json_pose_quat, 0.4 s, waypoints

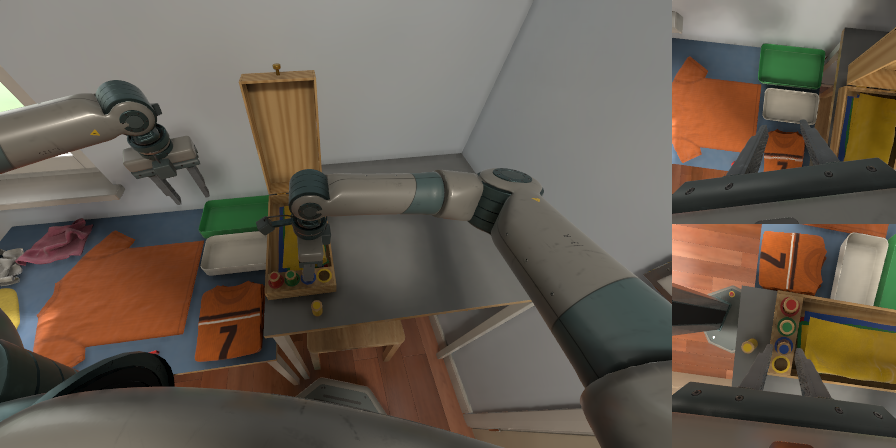R 418 139 101, -3 10 -99, 95 31 0, 42. L 525 471 196, 15 10 -98, 54 -84 0, 59. Base. Head 10 52. Camera 130 17 675, 60 10 -79, 17 -98 0
{"right": {"position": [0.418, 0.139, 0.101], "rotation": [0.041, -0.587, -0.808, -0.029], "gripper": 0.042}, "left": {"position": [0.525, 0.471, 0.196], "rotation": [0.025, -0.956, -0.280, -0.084], "gripper": 0.059}, "base": [0.000, 0.000, 0.000], "head": [0.174, 0.907]}

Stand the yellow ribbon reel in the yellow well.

{"right": {"position": [0.365, 0.109, 0.098], "rotation": [0.040, -0.588, -0.808, -0.030]}, "left": {"position": [0.525, 0.471, 0.195]}, "base": [0.000, 0.000, 0.001], "head": [0.172, 0.907]}
